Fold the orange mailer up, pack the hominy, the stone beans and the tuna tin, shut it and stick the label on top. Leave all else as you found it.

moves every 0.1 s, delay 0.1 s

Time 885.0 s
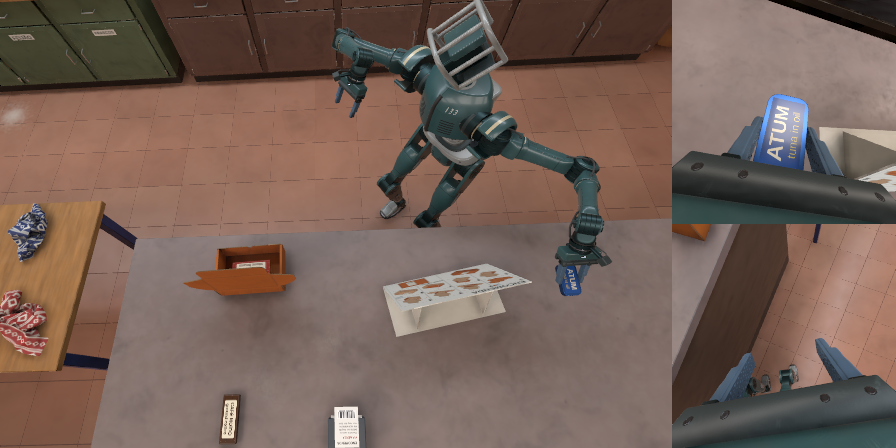C565 R491790506467591476441500581085e490775583 L675805333504583444400500493057e699787428

B522467526
B523466527
B523465527
B524464528
B525464528
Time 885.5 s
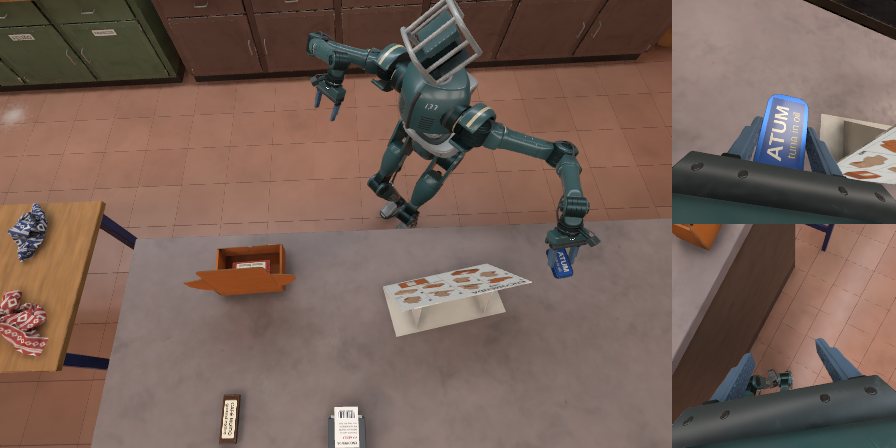C565 R468790501470591472432500573085e456775577 L671805349510583445402500482057e683787449

B525463529
B525463529
B526462530
B526462530
B526462530
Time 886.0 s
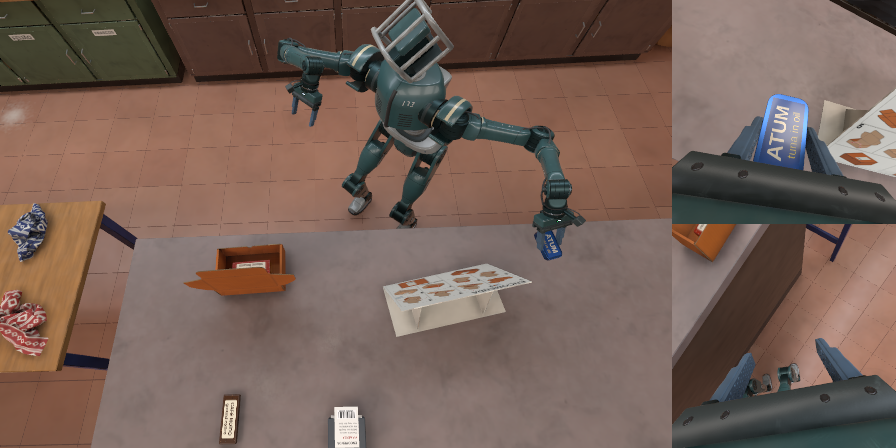C565 R449790495473591469425500566085e432775570 L666805364516583447404500472057e669787463

B526461530
B527461531
B527461532
B527461531
B527460531
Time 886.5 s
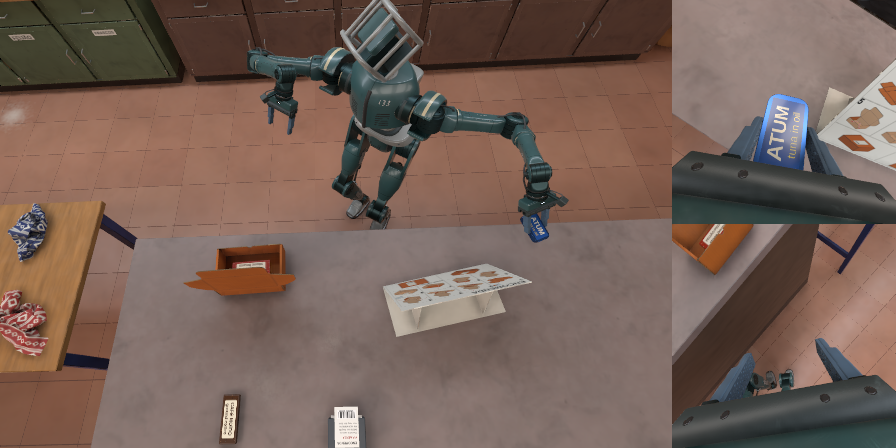C565 R427790484477591466418500557085e401775556 L658805381522583449408500460057e650787479

B527460531
B527460532
B527461531
B527461531
B527461531
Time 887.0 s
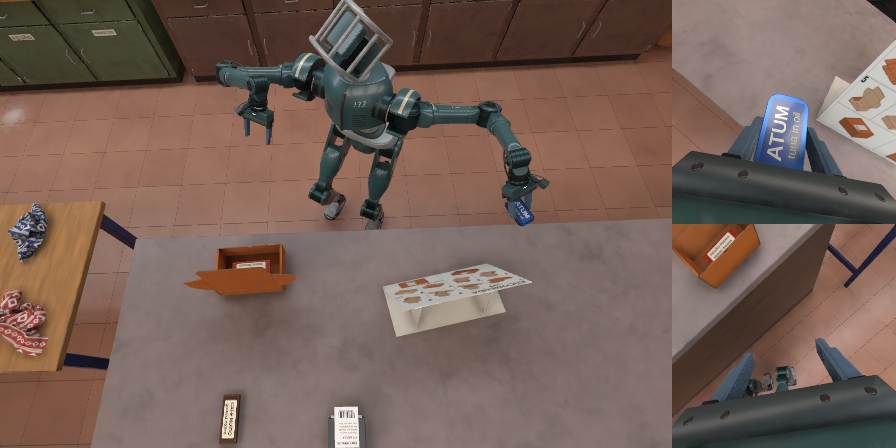C565 R404790469482591464411500545085e366775536 L647805398529583452414500449057e623787495

B527461531
B526461530
B526461530
B526462530
B526463530
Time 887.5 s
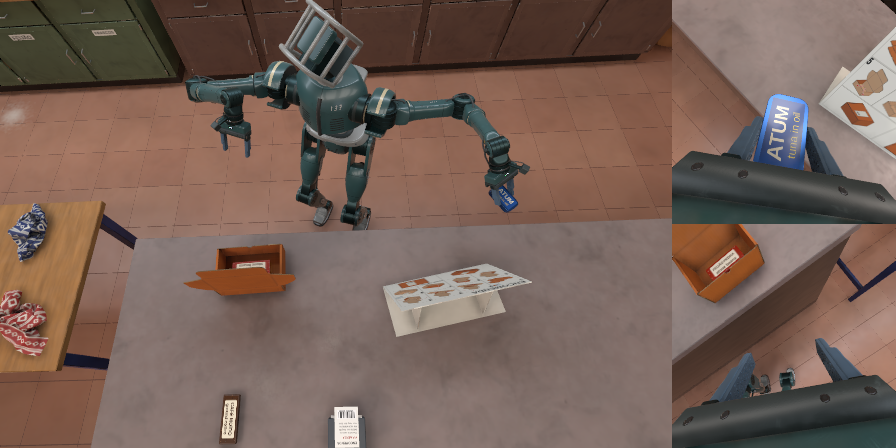C565 R387790456486591462406500535085e345775520 L637805410534583455420500440057e605787503

B525463529
B525463529
B524464528
B524465527
B523466527
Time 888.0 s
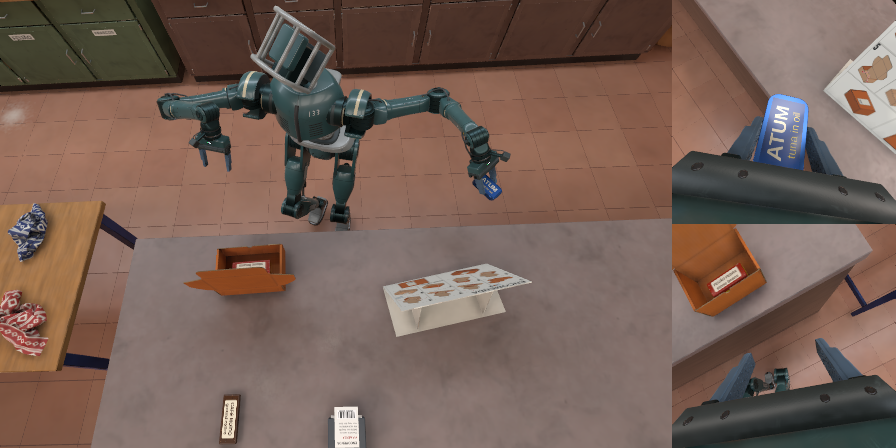C565 R371790439490591460403500525085e322775498 L624805422538583460428500431057e582787511

B523467527
B522467526
B521468525
B521469524
B520470523
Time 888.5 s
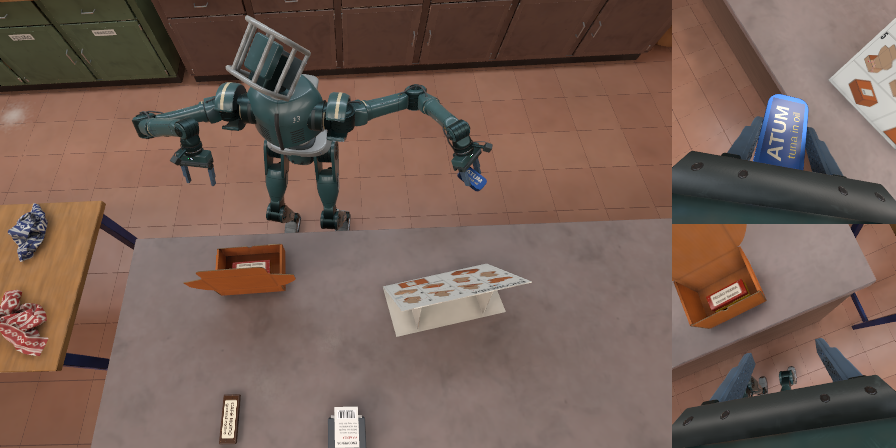C565 R359790423494591460401500515085e304775477 L612805432542583464435500424057e561787516

B520471523
B519472522
B518473521
B517474520
B516476520
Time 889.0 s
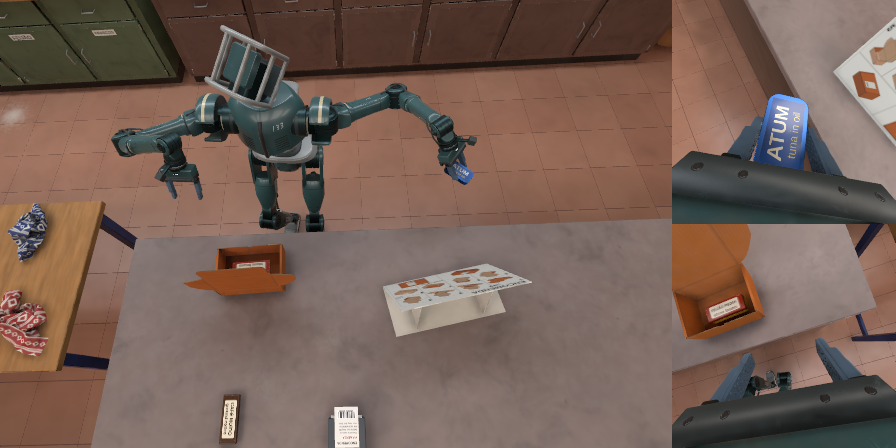C565 R349790408498591459400500506085e290775457 L601805439545583468442500419057e543787518

B516477519
B515478517
B514479516
B513480515
B512482514
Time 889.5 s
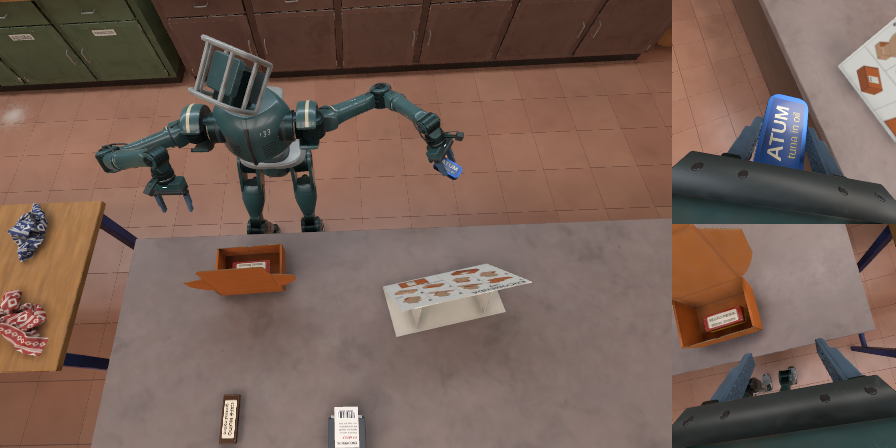C565 R343790395501591459400500499085e280775440 L591805444547583471448500415057e528787519

B511483513
B510485512
B509486511
B508487510
B507489509
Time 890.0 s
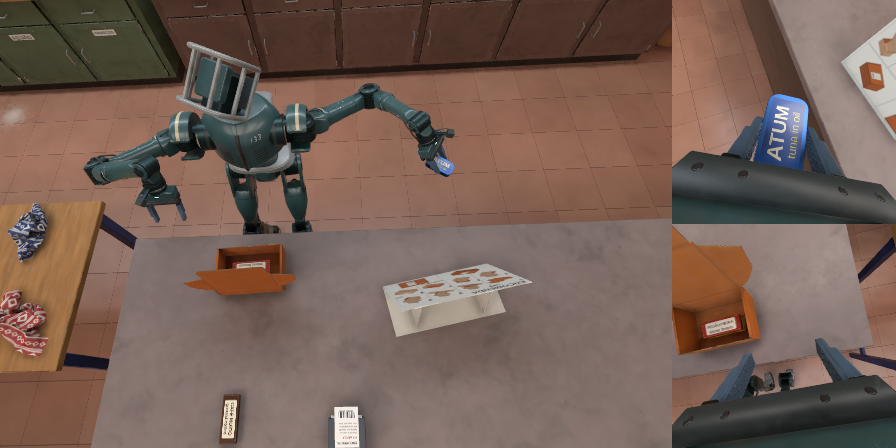C565 R339790386503591459400500494085e274775428 L585805447549583473452500412057e518787519

B506491507
B505492506
B504493505
B504495504
B503497503
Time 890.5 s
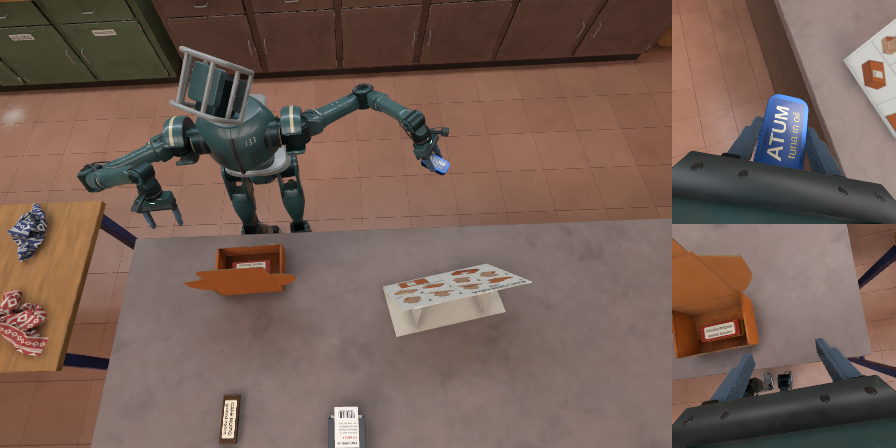C565 R337790381504591459400500491085e270775421 L581805448550583475454500411057e512787519

B501498502
hold
hold
hold
hold
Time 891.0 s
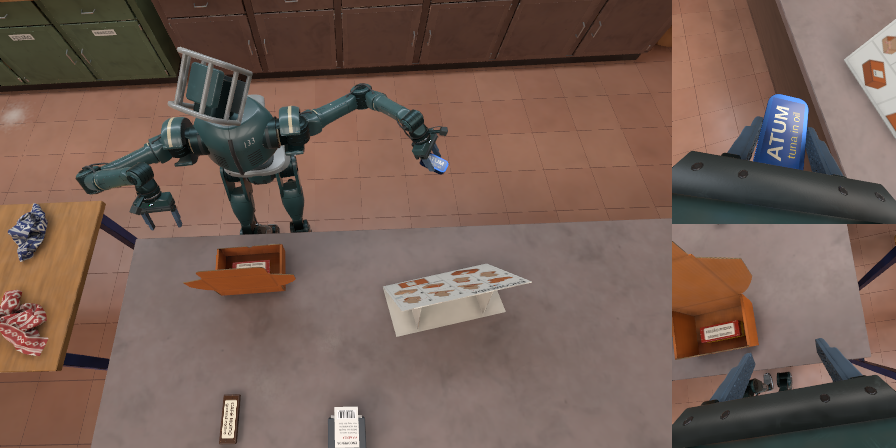C565 R336790380504591459400500491085e270775419 L580805449550583475455500411057e511787519

L476500486506511502500
L452500472512522504500
L442500466514526504500e510493485
L442501466514527505500e512495482
L441502467512528506500e513494477
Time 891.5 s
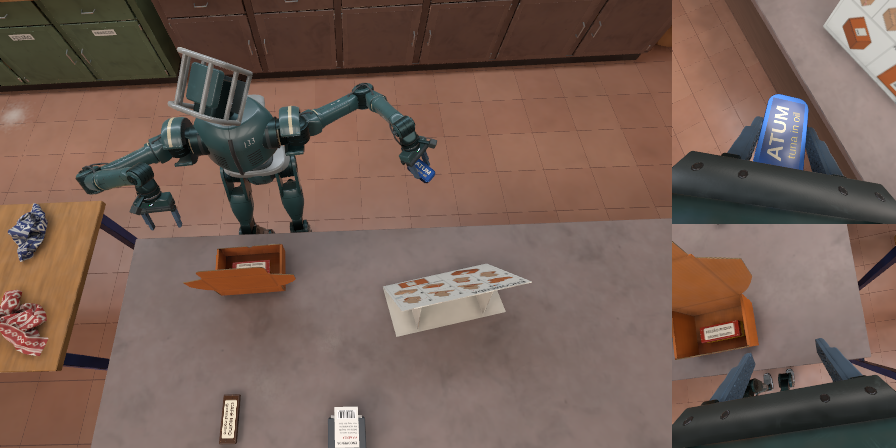C565 R336790380504591459400500491085e270775419 L564805439539589475433509426057e513785516

L440503468511528506500e513495476
L440503468510529506500e514495471
L439504468509530507500e514496468
L439504468507530507500e513496466
L438504469505530507500e511495463
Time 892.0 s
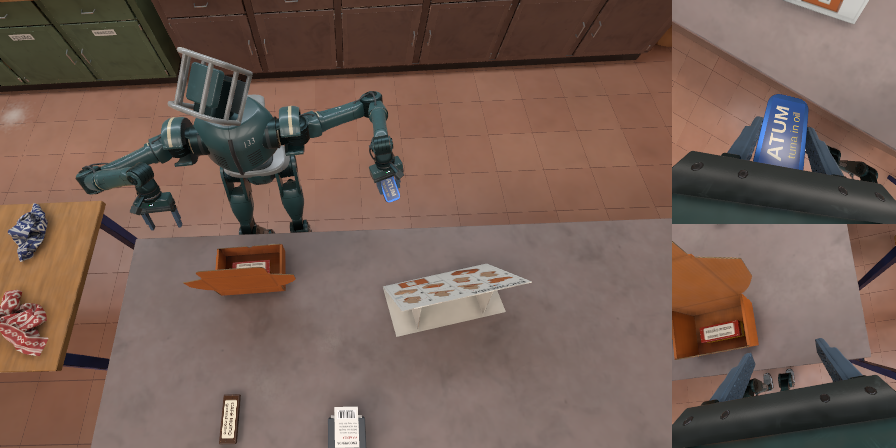C565 R336790380504591459400500491085e270775419 L531807420516597479404510473057e520782501

L438505470504530507500e510496461
L438505470503531507500
L439506470501531508500
L439506471500530508500
L439506471498529508500
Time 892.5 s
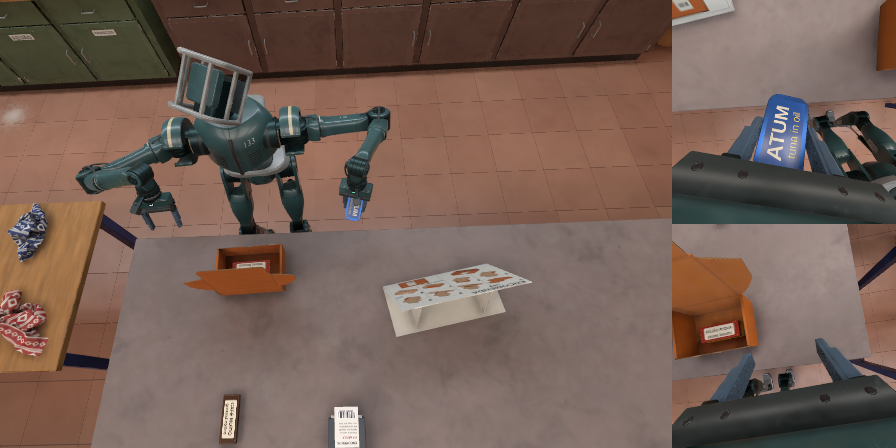C565 R336790380504591459400500491085e270775419 L498810403492598484405497530057e525779480

L439506472497529509500
L439507473496529509500
L440508473495528509500
L441508474493527510500e487503456
L441508475492527510500e485504457
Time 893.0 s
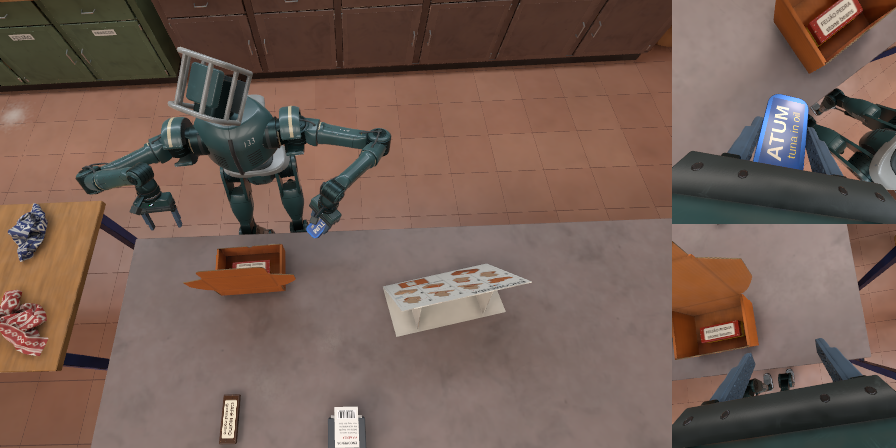C565 R336790380504591459400500491085e270775419 L461815386466594490440487579057e522780449

L442508476491526510500e482506458
L443509476491525510500
L444508477490524510500
L445509479489521509500
L446510481492513506500
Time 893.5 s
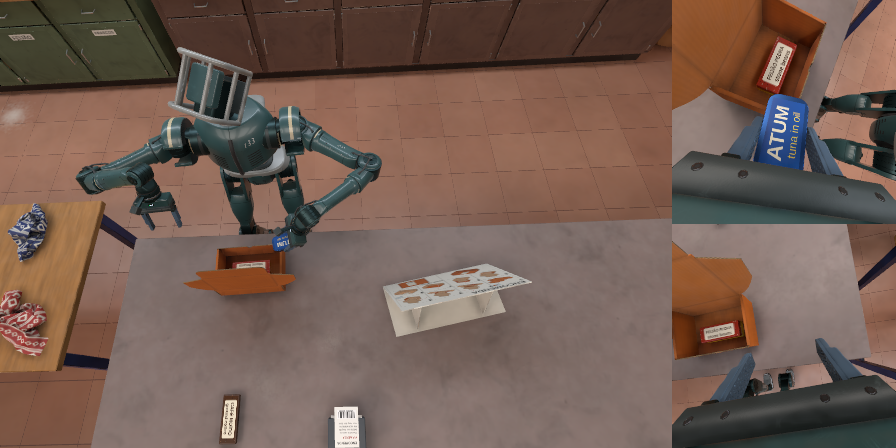C565 R336790380504591459400500491085e270775419 L433820374448585496482494598057e513784430

L447510481
L448511483
L451513485e466502472
L462521487
L474530490
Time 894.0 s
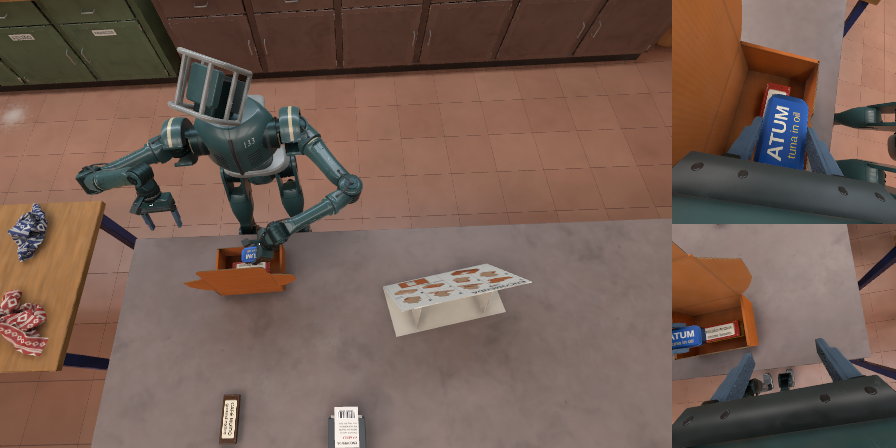C565 R336790380504591459400500491085e270775419 L405826364443582497494500600057e495788412

L486535493
L495534495
L499526498500500501500
L500518499500500501517
L500509500
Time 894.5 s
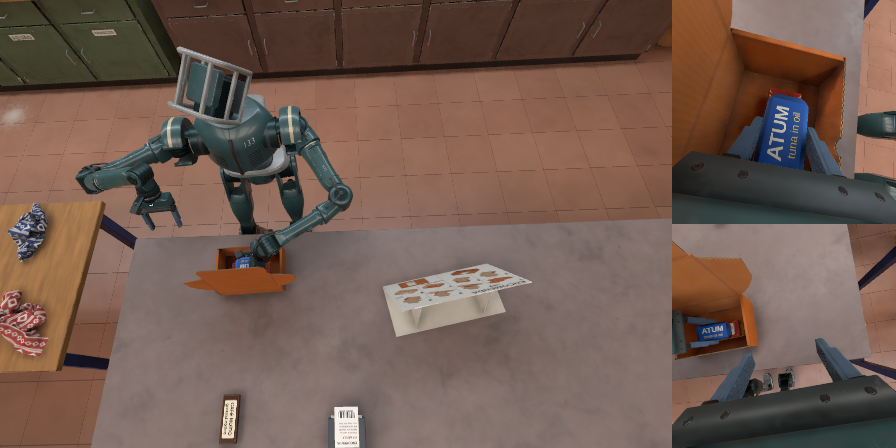C565 R336790380504591459400500491085e270775419 L397844361443582497494500600058e488797409

hold
hold
hold
hold
R503505484503483499460 L500474506
R506510468505466498460 L504451511500500500466
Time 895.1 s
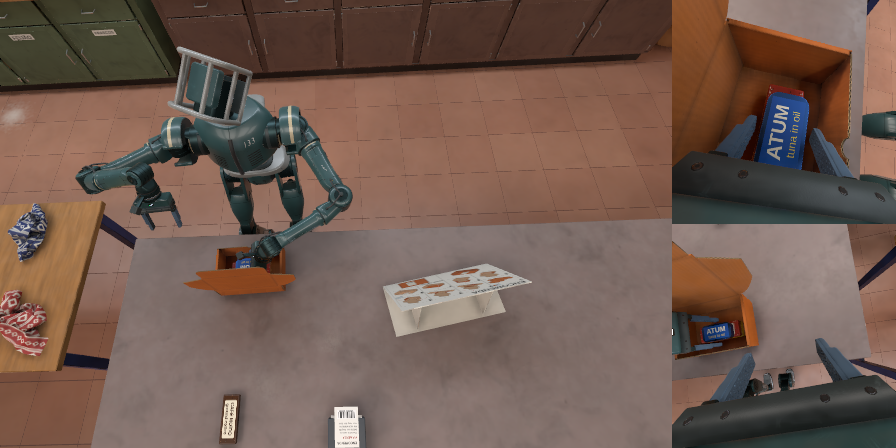C565 R336790380504591459400500491085e270775419 L397845361443582496494500600074e488797409

R506512462503460496460 L524456511
R507512461501459494466 L545472509500500501500
R508512461499459493500 L556477505500500503500
R508512461496459492500 L559478502
R507513461494460490500 L559478498501501502500e527490527
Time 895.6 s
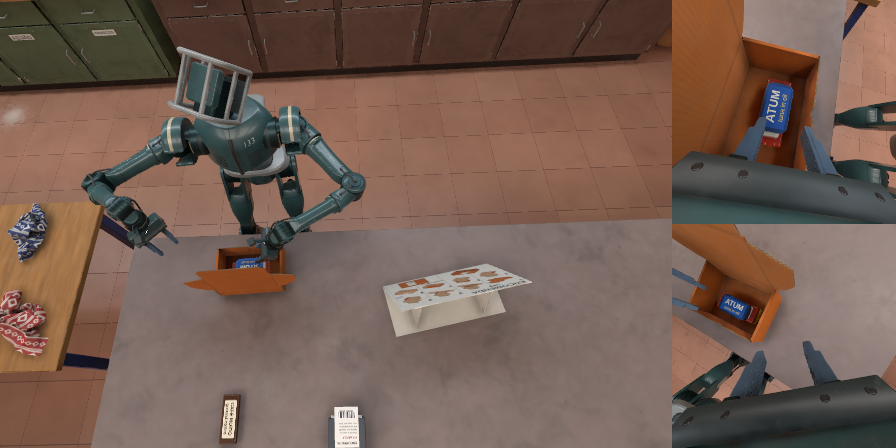C565 R340796361535591479432509427047e272782416 L413825366441581495493501600044e502789418

R507513463492462488500 L558477493500501503500
R508512465491465487500 L557478486500500503500
R507511467490469488500 L555479480501500502500
R506511469493479491500 L550480473501500502500
R506509473496489495500 L543482466500500502500
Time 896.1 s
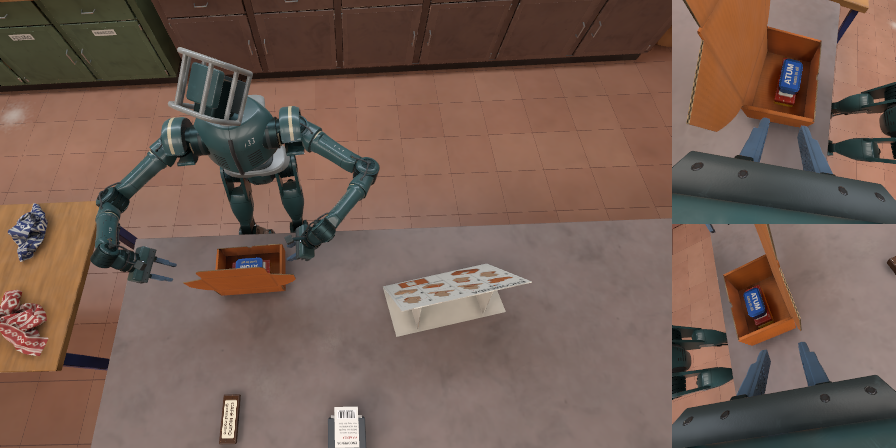C565 R344802341562579501497504400040e285789404 L445813361437578496493500600040e512785429

R504505484 L532485459499500502500
L520490458500500501500
L497497471500500500500
L479502487500500500500
L482503496
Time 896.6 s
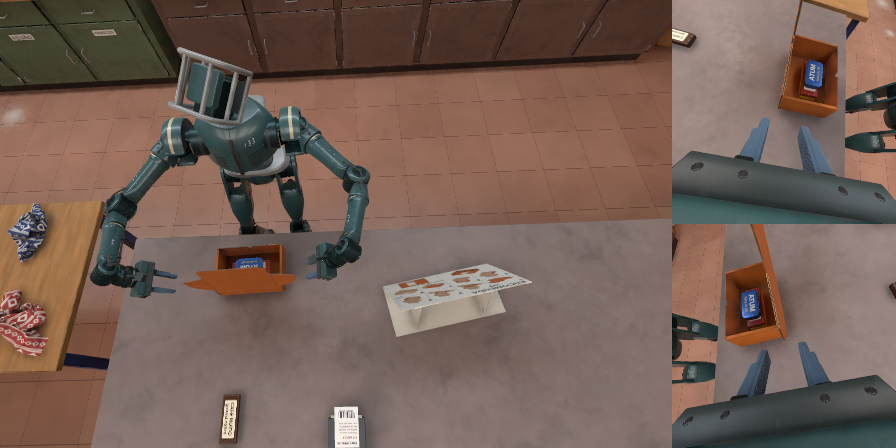C565 R346804333565576504506500400040e292789398 L459806342434575496494500600040e502781417

hold
hold
hold
R515514501500500500490 L488515497500500500490
R530528502500500499476 L476529495500500500475
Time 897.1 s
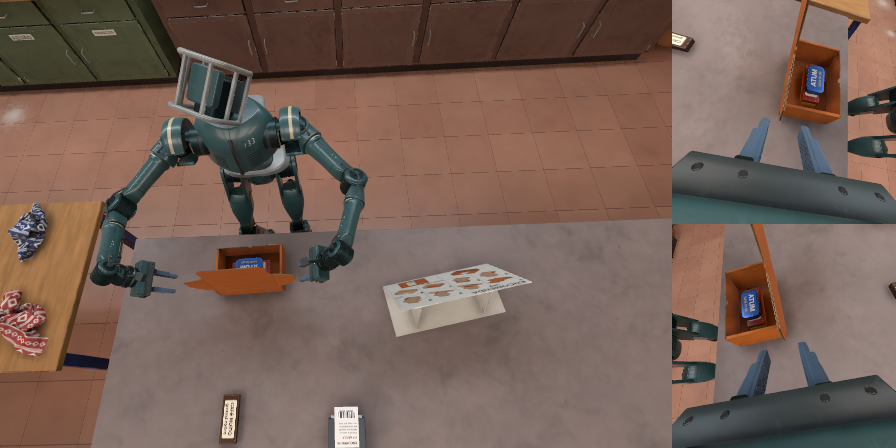C565 R346804333565576504506500400040e291789398 L454807341435575496493500600040e500782416

R531531502 L474532496
R523525502499500500469 L478525498500500500473e496508498
R513514502 L487514500
R504504501500500500500
hold
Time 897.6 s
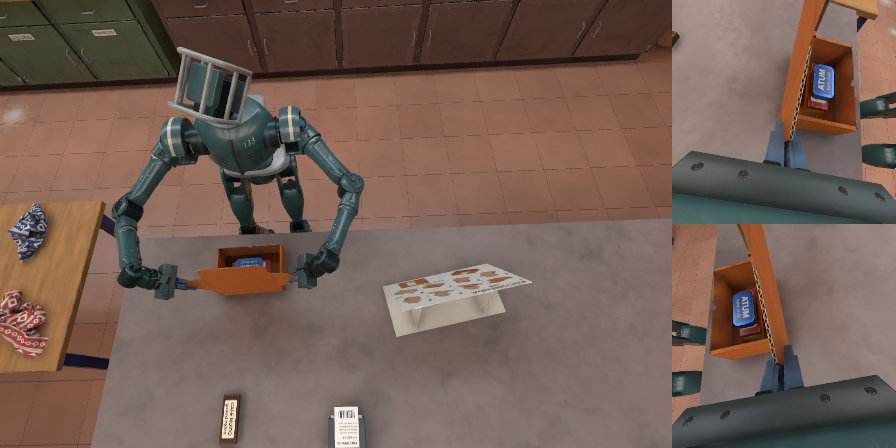C565 R359817334565576504506500400003e294796398 L443820339435576496494500600003e498787414

R500500500500501500500 L499501501500499500500
R500500503500507500500 L499501503500493500500
R501500506500516500500 L498501507500485500500
R502499511500526500500 L496502512500474500500
R504498515500534500500 L494502516500465500500
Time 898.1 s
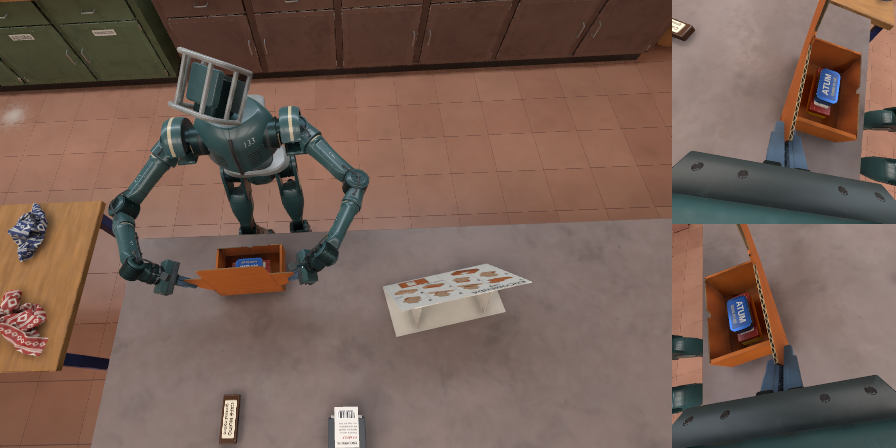C565 R359817336565576493489500401002e289798401 L443820341437576485476500597002e502787418

R507497517500535500500 L491502516500464500500
R509497515500533499500 L490503514501466500500
R510498513501532499500 L489503513501468500500
R513498511501532499500 L487503511501468500500
R514498510501532499500 L486503509501468500500
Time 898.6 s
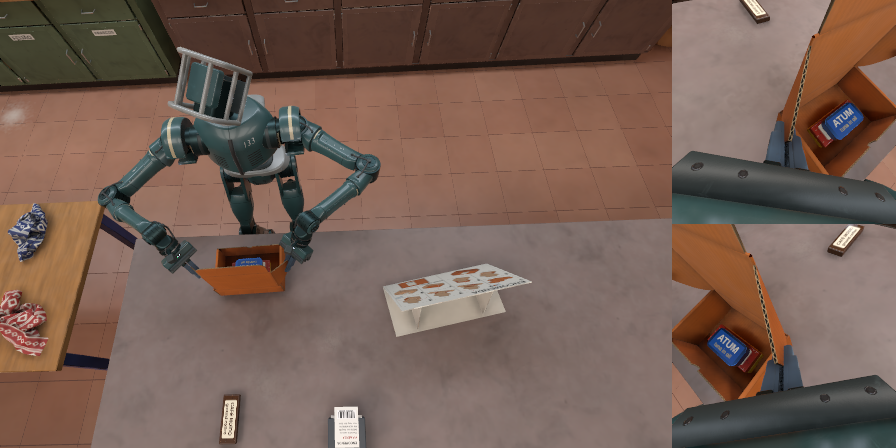C565 R362817344547576454431499428002e278797412 L438820349459575448421500562002e513784431

R516499509501533499500 L485503508501467500500e482503477
R519499507501537499500 L482503506501464500500e470502465
R520498505501538498500 L481502504500462500500e459501458
R517498503501530498500 L484502501500469500500e461499464
R513499502500520498500e532496481 L488503501499479500500
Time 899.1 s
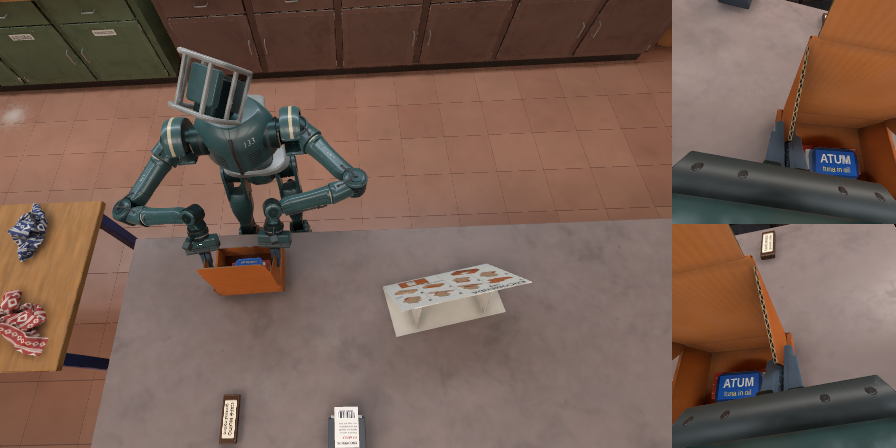C565 R370817348506575434401499489003e294798399 L430819352501575434400500498002e501784417

R508502504495510498500e509493493 L493506504493490500500
R504504507489502498500e496494501 L497509506487498500500
R502507510484499498500e491502505 L498512508483501499500
R502508510483498498500e493503505 L498513508483501499500
R503506507486498498500e495500503 L498512506486501499500
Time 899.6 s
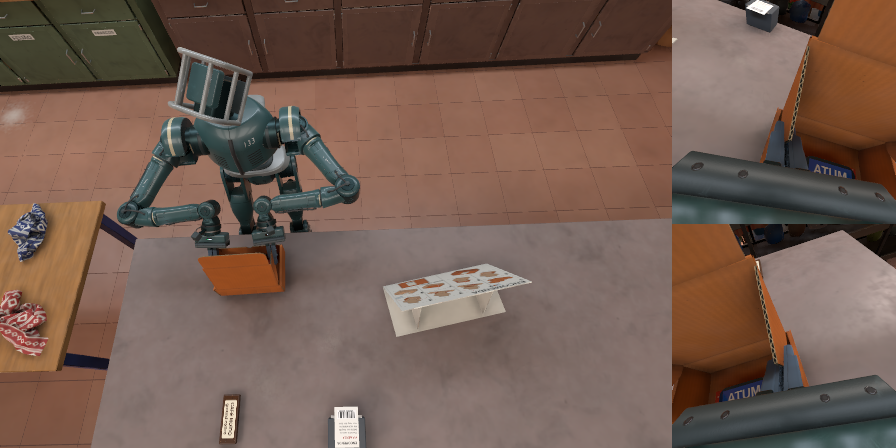C565 R372821352497560420400501504003e299798395 L427822355511560421401498484002e495787412

R504504505490498498500e498490499 L499510504490501499500e499504500
R506504505492497498500e501472493 L496509504492501499500e493484495
R507505506492497498500e509452488 L496510504492501499500e484455486
R507506506492497499500e524435485 L496511504492502499500e467431482
R507507506491496499500e538429487 L498512504492502499500e450427482
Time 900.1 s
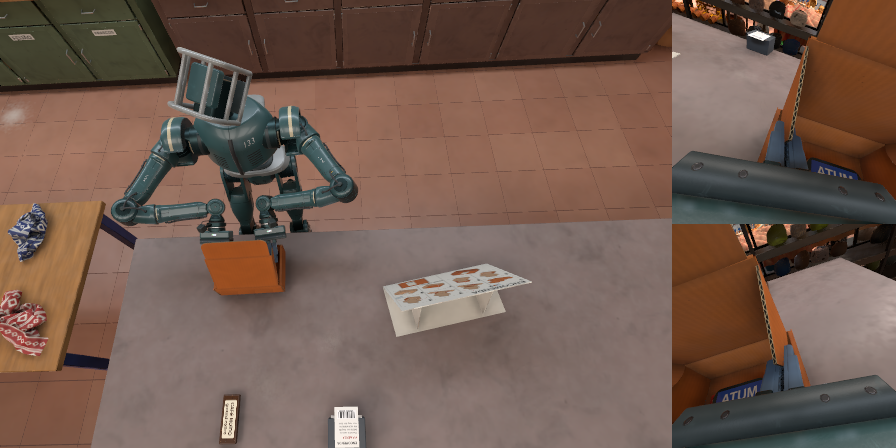C565 R372825354497542409400504504003e301787393 L427826358513541410401495484002e492781409

R504505503492496499500e540442492 L500510502493502498500e448444488
Re523468498 L501506500e469472496
R504498500 L501504499501501499500e490491499
R505498500500497500500
hold
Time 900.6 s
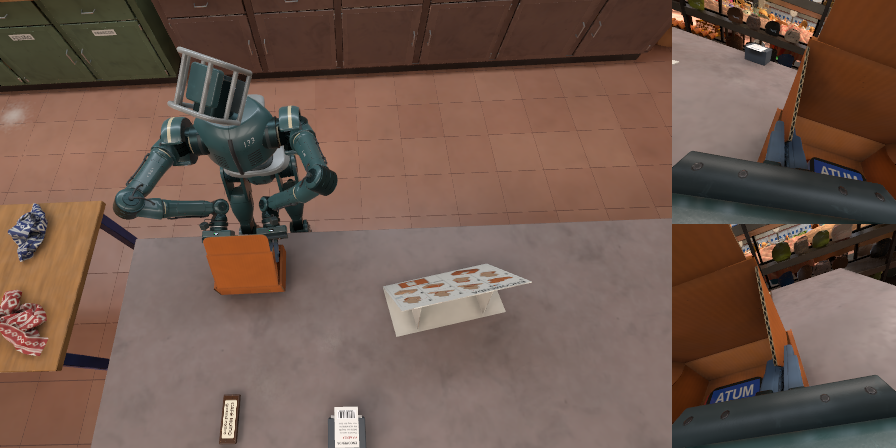C565 R371827355498533406400504504003e315765389 L427828359512532406401495486002e474758404

hold
R505497499500497500523
hold
R503498499 L499503499
hold
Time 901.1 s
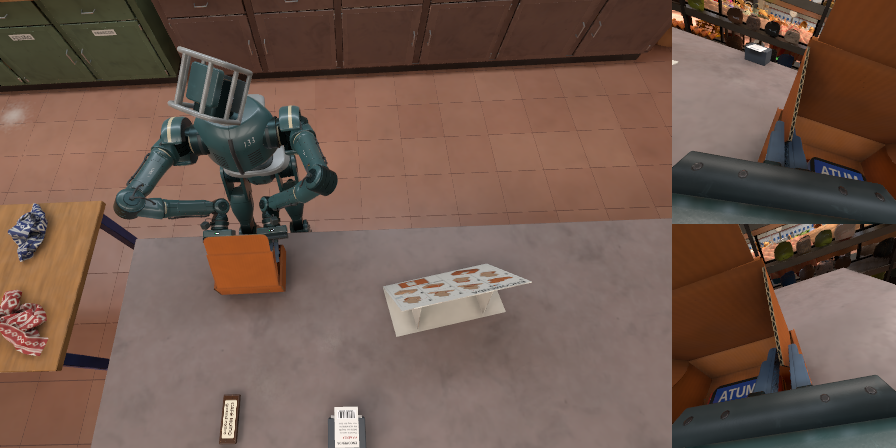C565 R373826355499533406400504502019e316765389 L427828359512532406401495486002e474758404

hold
hold
R500497507
R500490527
R495482536503497505500e500485505
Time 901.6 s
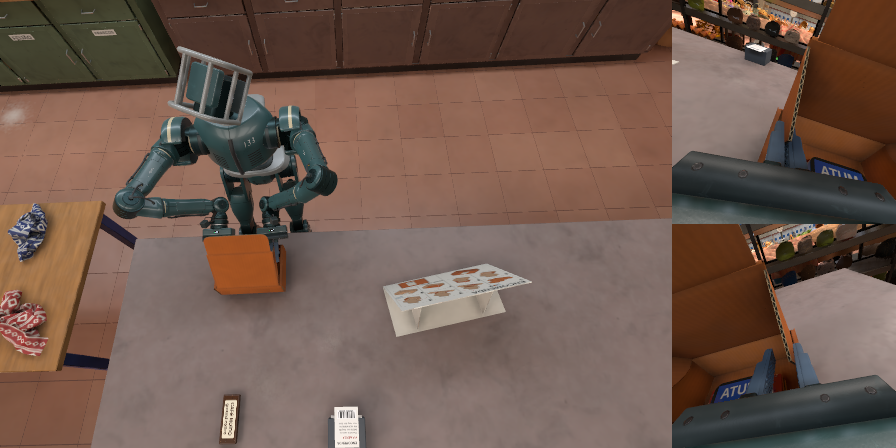C565 R372825358500533406400504501026e315764389 L427828359512532406401495486002e474758404

R481477524510492519500
R471474507516487530534
R470471496519483532500
R474470491519482529500
R481471487517481526500e471465549
